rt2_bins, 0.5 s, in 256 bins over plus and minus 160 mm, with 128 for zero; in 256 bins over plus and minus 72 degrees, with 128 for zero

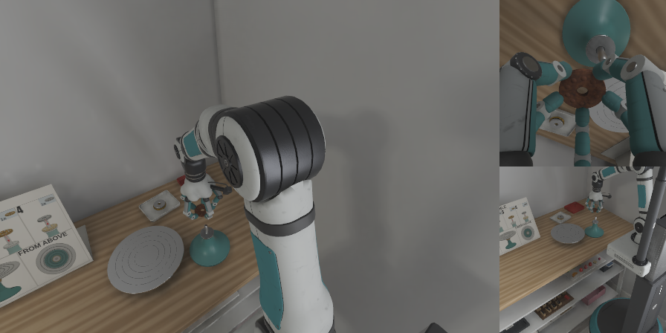R 524 -44 185, 2 0 -100, 29 96 0, 48, tips 0 -33 146, 30 -10 146, 19 25 146, -19 25 146, -31 -10 146. Base. Camera 9 136 799, 62 -46 -64, -59 -81 0

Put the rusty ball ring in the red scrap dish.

0 205 102 107 130 123 108 201 128 128 128 128 128 128 128 128 128 128 128 128 128 128 128 128 128 128
